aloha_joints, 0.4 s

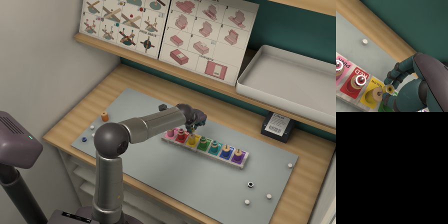R joints 19 16 -4 100 20 30 -28, 554 -159 123, 0 1 -100, 99 -15 0, 12, tips 16 33 124, 24 60 125, 6 61 125, -10 43 56, -22 42 51. Torso joints 588. Base. Camera -416 -421 1277, 65 24 -72, 31 -95 -4
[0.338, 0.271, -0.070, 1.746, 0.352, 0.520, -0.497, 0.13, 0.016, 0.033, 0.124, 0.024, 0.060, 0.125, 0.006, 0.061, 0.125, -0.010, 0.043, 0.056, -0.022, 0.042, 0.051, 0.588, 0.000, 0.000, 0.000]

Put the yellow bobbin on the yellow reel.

[0.379, 0.256, -0.027, 1.806, 0.430, 0.429, -0.581, 0.00, 0.016, 0.045, 0.120, 0.023, 0.053, 0.123, 0.006, 0.053, 0.122, -0.011, 0.043, 0.056, -0.022, 0.042, 0.051, 0.588, 0.000, 0.000, 0.000]
